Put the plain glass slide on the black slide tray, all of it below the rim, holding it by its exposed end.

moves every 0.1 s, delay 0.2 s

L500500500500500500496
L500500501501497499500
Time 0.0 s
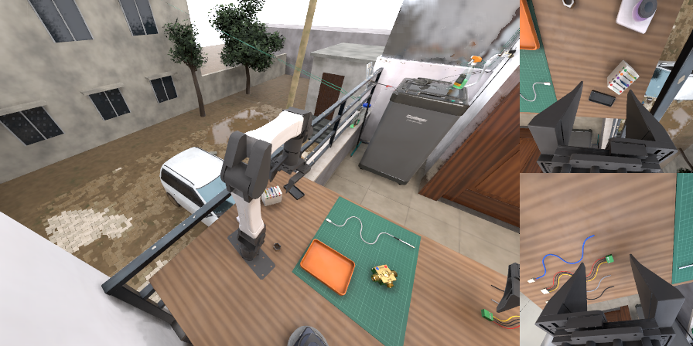C543 R654636263498600499434500575075 L519621362500600499434501575075

L500500503503493498488
L501500505506487497500
L501501507508480495486
L502503510510474493500
L503504513510471493486
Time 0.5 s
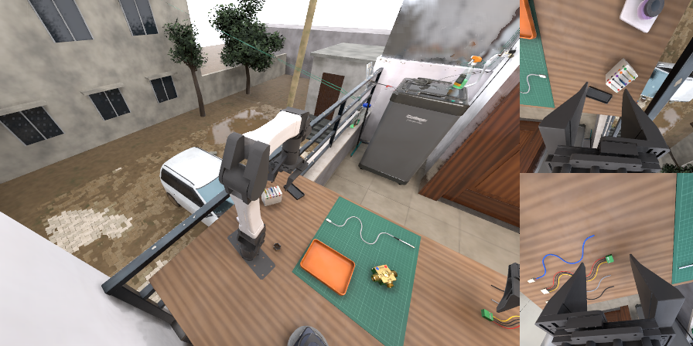C543 R654636264499600499434500575075 L519621363502600504425499567049

L504506516508471494500
L503508518506470494485
L502510518504469495500
L502511518502469496500
L502513518499471498500
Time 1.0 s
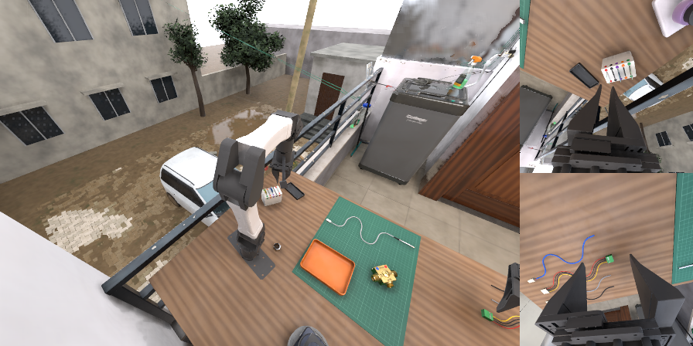C543 R654636264499600499434500575075 L521624371507598520403502524017

L501516516497474500500
L500516512495479502500
L500512508495486503500
L499508505496492502500
hold
